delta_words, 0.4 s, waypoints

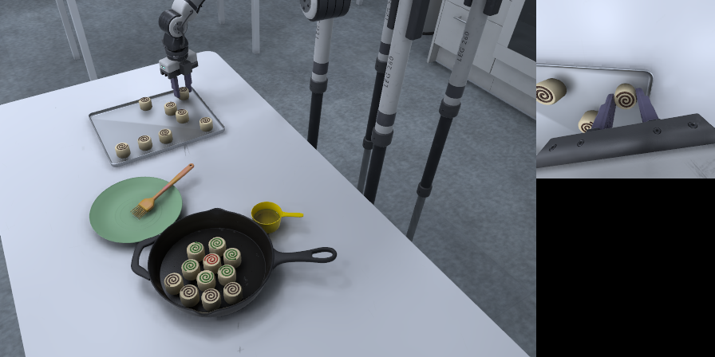R -273 811 1284, 0 100 0, 70 0 71, 36. Base. Camera 1590, 0 68 73, 100 0 0

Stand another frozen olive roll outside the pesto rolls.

R up 12 close 1
